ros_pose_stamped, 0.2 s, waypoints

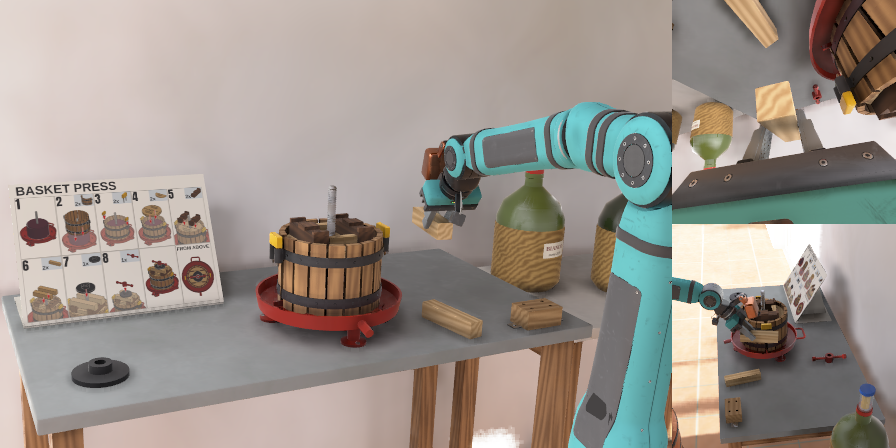R 657 -177 219, 63 -22 -75, 33 94 0, 33. Base. Camera -639 972 660, 80 -55 -26, -56 -83 4
pose: {position: {x: 0.6570, y: -0.1766, z: 0.2194}, orientation: {x: 0.154, y: 0.922, z: -0.061, w: 0.350}}
gripper: {position: 0.0335}
base: {forward: 0.0000, left: 0.0000, turn_left: 0.000}

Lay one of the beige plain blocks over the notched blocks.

pose: {position: {x: 0.6514, y: -0.1550, z: 0.2407}, orientation: {x: 0.045, y: 0.932, z: -0.020, w: 0.359}}
gripper: {position: 0.0000}
base: {forward: 0.0000, left: 0.0002, turn_left: 0.000}
